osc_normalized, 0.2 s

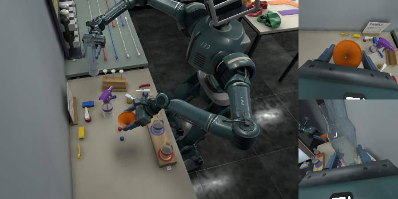R 624 -150 334, 35 91 -21, 94 -35 1, 55. L 528 230 270, 72 -20 -67, -28 -96 -1, 79. Base. Camera 619 772 1087, -21 -60 -78, -96 28 4

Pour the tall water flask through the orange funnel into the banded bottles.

[0.002, -0.002, -0.003, 0.000, 0.000, 0.000, 0.10, 0.000, 0.000, 0.000, 0.000, 0.000, 0.000, -0.33, 0.223, -0.120, -0.001]
